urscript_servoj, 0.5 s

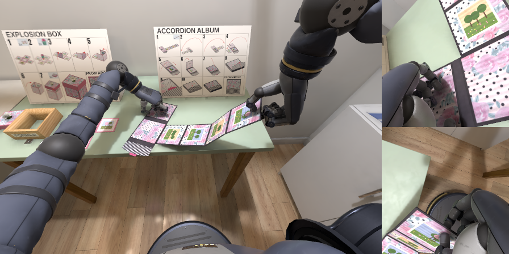R joints 148 59 -118 131 -55 91 2, 354 -205 209, 29 53 -80, -37 -70 -60, 0, tips 18 35 106, 20 47 107, 6 45 62, -10 43 56, -22 42 51. L joints 66 12 -44 52 82 -94 -75, 616 64 -2, 1 -1 -100, 26 97 0, 29, tips 16 -17 106, 16 -78 108, 6 -44 74, -10 -40 67, -22 -39 60. Torso joints 561. Head -10 50. Camera 125 -13 469, 64 -11 -76, -17 -99 0
servoj([2.5818, 1.0339, -2.0662, 2.2801, -0.9520, 1.5819, 0.0412]) # right
rq_move(255) # right
set_thumb([0.018, 0.035, 0.106]) # right
set_index([0.020, 0.047, 0.107]) # right
set_middle([0.006, 0.045, 0.062]) # right
set_ring([-0.010, 0.043, 0.056]) # right
set_little([-0.022, 0.042, 0.051]) # right
servoj([1.1437, 0.2025, -0.7706, 0.8995, 1.4289, -1.6344, -1.3103]) # left
rq_move(179) # left
set_thumb([0.016, -0.017, 0.106]) # left
set_index([0.016, -0.078, 0.108]) # left
set_middle([0.006, -0.044, 0.074]) # left
set_ring([-0.010, -0.040, 0.067]) # left
set_little([-0.022, -0.039, 0.060]) # left
set_torso([0.561])
set_head([-0.1689, 0.8696])

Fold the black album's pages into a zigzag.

servoj([2.5208, 1.3158, -2.1267, 2.4490, -1.1436, 1.5280, 0.0017]) # right
set_thumb([0.018, 0.038, 0.103]) # right
set_index([0.021, 0.039, 0.101]) # right
set_middle([0.006, 0.045, 0.063]) # right
set_little([-0.021, 0.041, 0.051]) # right
servoj([1.1299, 0.2125, -0.7762, 0.9149, 1.4225, -1.6370, -1.3096]) # left
rq_move(180) # left
set_index([0.016, -0.077, 0.109]) # left
set_middle([0.006, -0.043, 0.074]) # left
set_little([-0.021, -0.039, 0.060]) # left
